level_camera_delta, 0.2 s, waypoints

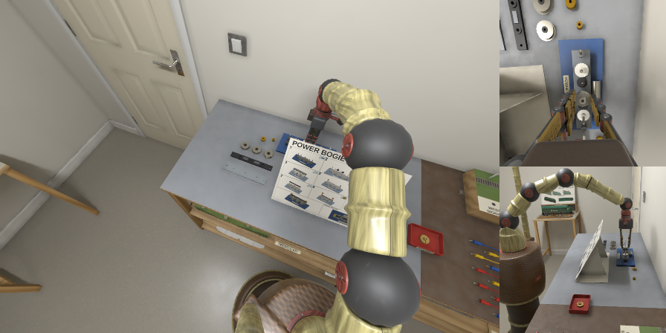R 284 784 585, 0 100 0, 40 0 92, 30. Base. Camera 885, 0 87 49, 100 0 0

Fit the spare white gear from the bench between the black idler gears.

R500504500500500500491
